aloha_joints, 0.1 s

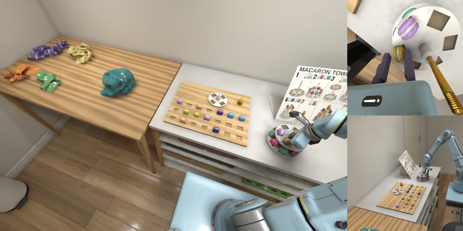R joints 54 39 31 116 -18 33 91, 473 -192 102, 13 22 -97, 86 -51 0, 32. Torso joints 535. Base. Camera 8 209 712, 54 20 -82, 34 -94 0
[0.946, 0.684, 0.540, 2.033, -0.309, 0.577, 1.593, 0.44, 0.535, 0.000, 0.000, 0.000]

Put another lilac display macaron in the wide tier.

[0.935, 0.625, 0.562, 2.036, -0.291, 0.634, 1.588, 0.50, 0.535, 0.000, 0.000, 0.000]
